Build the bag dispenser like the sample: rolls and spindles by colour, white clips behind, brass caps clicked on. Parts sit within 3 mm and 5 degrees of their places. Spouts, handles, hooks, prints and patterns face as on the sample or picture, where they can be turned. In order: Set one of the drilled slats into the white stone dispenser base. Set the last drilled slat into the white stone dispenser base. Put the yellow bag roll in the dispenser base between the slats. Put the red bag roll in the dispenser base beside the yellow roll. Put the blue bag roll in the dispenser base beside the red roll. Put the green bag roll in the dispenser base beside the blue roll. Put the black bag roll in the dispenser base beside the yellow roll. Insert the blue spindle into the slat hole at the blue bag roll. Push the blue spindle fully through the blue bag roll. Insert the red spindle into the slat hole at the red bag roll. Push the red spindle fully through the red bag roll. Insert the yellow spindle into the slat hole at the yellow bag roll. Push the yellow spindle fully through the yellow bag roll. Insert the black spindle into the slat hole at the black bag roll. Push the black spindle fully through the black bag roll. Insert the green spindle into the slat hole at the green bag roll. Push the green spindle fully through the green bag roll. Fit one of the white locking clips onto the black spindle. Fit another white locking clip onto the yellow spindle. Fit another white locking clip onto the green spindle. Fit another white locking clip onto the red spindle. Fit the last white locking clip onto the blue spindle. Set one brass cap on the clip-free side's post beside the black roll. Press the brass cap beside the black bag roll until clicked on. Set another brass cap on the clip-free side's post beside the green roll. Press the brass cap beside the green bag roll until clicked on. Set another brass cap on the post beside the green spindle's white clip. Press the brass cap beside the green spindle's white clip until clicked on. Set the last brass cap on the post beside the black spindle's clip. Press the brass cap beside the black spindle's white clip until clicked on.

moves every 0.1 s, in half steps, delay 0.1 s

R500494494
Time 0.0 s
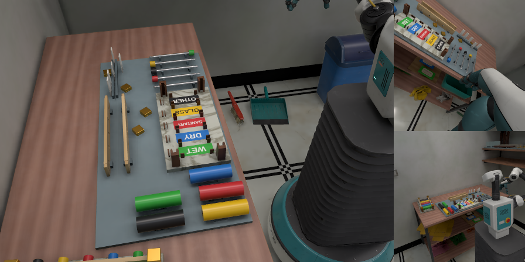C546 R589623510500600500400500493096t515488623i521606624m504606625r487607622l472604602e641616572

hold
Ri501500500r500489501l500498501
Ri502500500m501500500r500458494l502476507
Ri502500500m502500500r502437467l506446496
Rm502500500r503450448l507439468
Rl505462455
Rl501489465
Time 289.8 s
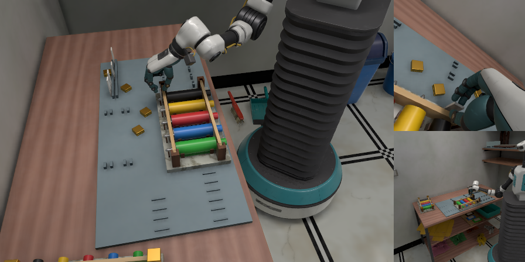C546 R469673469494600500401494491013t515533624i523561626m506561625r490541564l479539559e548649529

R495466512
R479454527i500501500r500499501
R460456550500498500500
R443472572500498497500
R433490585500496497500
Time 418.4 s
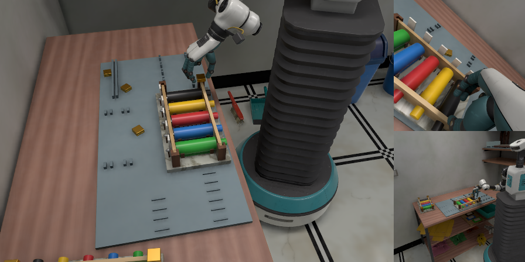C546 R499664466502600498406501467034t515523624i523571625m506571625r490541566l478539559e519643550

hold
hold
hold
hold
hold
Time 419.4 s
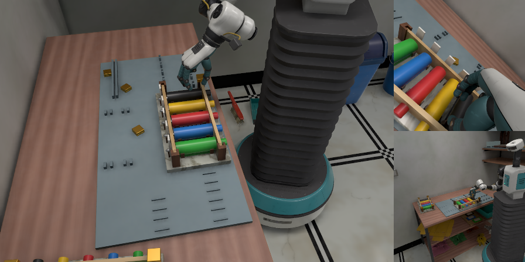C546 R500664463502600498406501465034t515523624i523571625m506571625r490541566l478539559e518643548

R498498496500502500500
R480500483500508500500
R458500469500516500500t500499500i500501500m500501500
R430502458502526501500
R407504455502534501500
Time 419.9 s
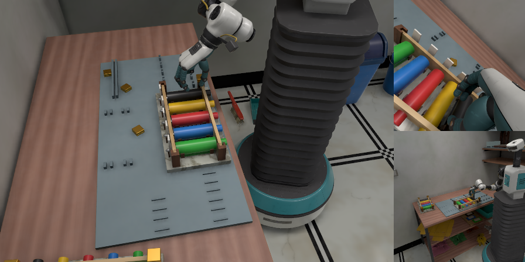C546 R492664459501600498403501475035t515522624i523572625m506572625r490541566l478539559e514642542

R392504460502540501500
R387502475502544501500
R385502493500548503500
R384502509499550502500
R387502527499550502500
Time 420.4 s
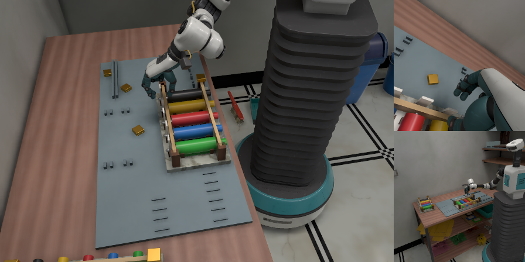C546 R463666454501600499401501513036t515522624i523572625m506572625r490541566l478539559e504635529

R393500542502550501500
R400502559502550501500
R406502570502550501500
R415502580502550501500
R422502588502550501500
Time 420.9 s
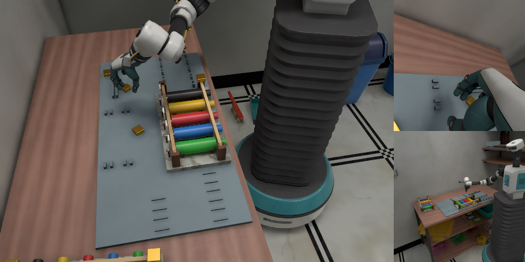C546 R437667469500600499416501554036t515522624i523572625m506572625r490541566l478539559e494623529

R429500595502548501500
R435502600500546500500
R443500604500544500500
R447502608502544501500
R453508610502544501500
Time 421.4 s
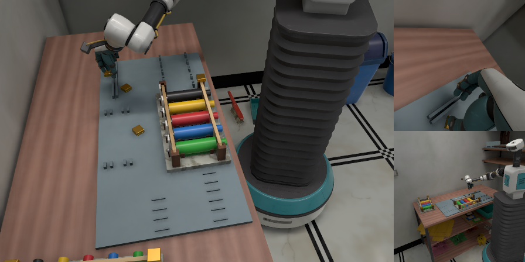C546 R421669494500600500444500583036t515522624i523572625m506572625r490541566l478539559e486607536

R461518606500542500500
R470534593500536500500
R480550575500528500500
R493556544501516498500
R500548521
